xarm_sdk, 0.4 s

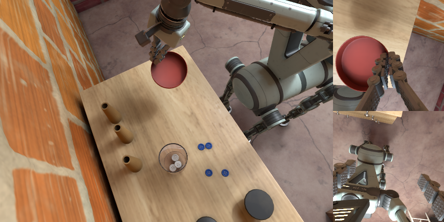R 384 -137 343, 0 0 -100, 0 -100 0, 116. L 673 -33 167, 28 -23 -93, 47 -81 35, 2. Camera 753 348 641, -7 -40 -91, -91 40 -10
right.set_servo_cartesian([383.8, -136.7, 343.4, 180.0, -0.1, 0.0])
right.set_gripper_position(850)
left.set_servo_cartesian([672.9, -32.7, 167.1, 159.6, -6.8, 32.5])
left.set_gripper_position(16)

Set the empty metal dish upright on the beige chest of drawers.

right.set_servo_cartesian([383.8, -136.6, 343.2, 180.0, -0.1, 0.0])
left.set_servo_cartesian([652.9, -83.0, 114.0, 174.1, -16.2, 26.0])
left.set_gripper_position(0)
